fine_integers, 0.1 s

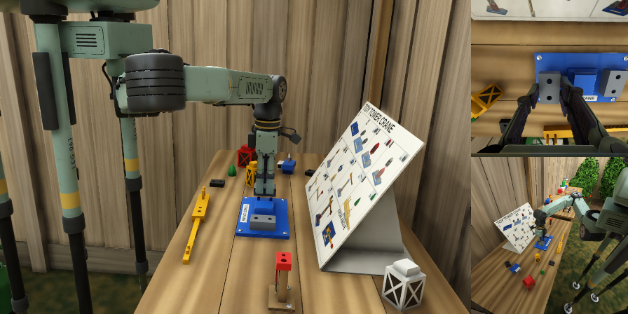R 556 55 803, 0 0 -100, 19 -98 0, 35. Base. Camera 744 -834 1173, -28 91 -31, 96 29 1
55560,5488,80333,31226,3071,-37,3518,0,0,0

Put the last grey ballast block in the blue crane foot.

55612,5358,80133,31226,3068,-33,2963,4,5,1
